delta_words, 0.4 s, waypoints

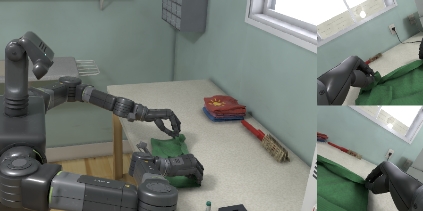R 150 738 1103, 53 79 33, 80 -59 12, 0, tips 15 37 125, 21 52 126, 4 51 127, -13 47 122, -28 49 109. L 88 690 1304, 59 80 -12, -81 57 -14, 0, tips 14 -39 125, 22 -51 126, 4 -50 125, -12 -47 122, -28 -49 110. Base. Camera 1638, 1 40 92, 100 -3 0

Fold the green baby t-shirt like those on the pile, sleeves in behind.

R left 9 down 2 near 1 tipright 3t502521492i499490496m501493496r500500500l500501500 L left 17 down 10 near 1 ccw 2 tipright 3t503480492i498512495m500504498r500500500l500499500 B500500500
